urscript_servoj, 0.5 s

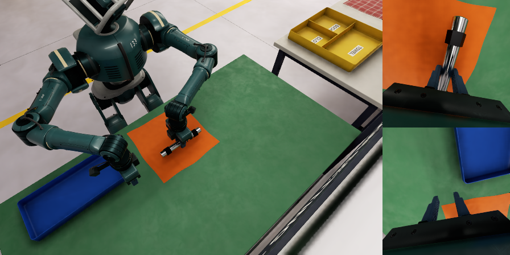R joints 101 39 -93 77 -83 96 -52, 548 -238 977, 0 0 -100, -100 -1 0, 36. L joints 95 10 -93 74 -86 89 -25, 507 3 916, 0 1 -100, 100 1 0, 27. Torso joints 330. Base. Camera 944 -257 1755, -46 33 -82, 61 79 -2
servoj([1.7613, 0.6743, -1.6197, 1.3391, -1.4423, 1.6697, -0.9096]) # right
rq_move(172) # right
servoj([1.6507, 0.1716, -1.6287, 1.2984, -1.4938, 1.5590, -0.4405]) # left
rq_move(193) # left
set_torso([0.330])
set_base([0.000, 0.000, 0.0000])

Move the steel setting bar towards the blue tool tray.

servoj([1.7628, 0.6877, -1.6191, 1.3529, -1.4423, 1.6713, -0.9002]) # right
servoj([1.6102, 0.1633, -1.6506, 1.2898, -1.5238, 1.5199, -0.4553]) # left
rq_move(254) # left
set_base([0.000, 0.000, -0.0001])
